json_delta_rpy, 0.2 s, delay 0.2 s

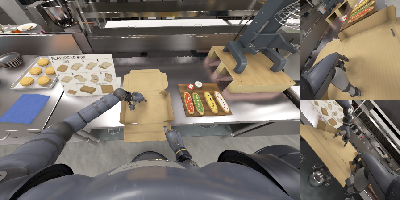R 266 -124 49, 45 -3 -89, 86 30 42, 30, tips 15 16 107, 16 79 107, 6 44 74, -10 40 66, -21 39 59. L 514 44 13, 1 0 -100, -52 86 -1, 70, tips 15 12 122, 15 -103 125, 6 -44 74, -10 -40 66, -21 -39 60. Base. Head -4 57. Camera 118 -5 676, 54 -4 -84, -7 -100 0

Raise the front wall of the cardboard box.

{"right": {"position": {"x": -0.4, "y": -0.1, "z": -19.2}}, "left": {"grip": 0.57}}
